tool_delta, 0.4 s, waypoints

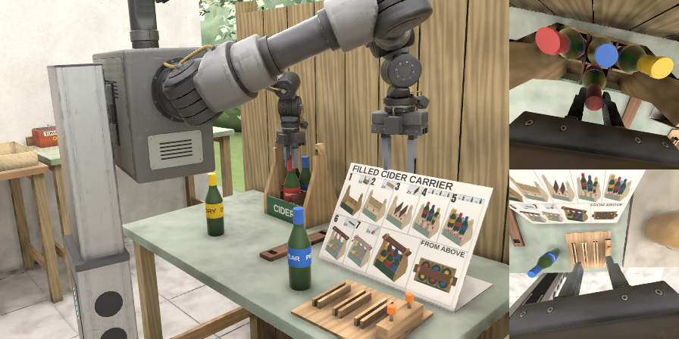R 310 252 1025, 1 100 -1, 79 -1 -62, 42. L 115 386 1655, 0 100 -1, 59 0 -81, 28. Camera 592, -1 23 97, 100 5 0

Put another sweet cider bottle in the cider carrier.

R499501500500500500500 L500500500501501499514
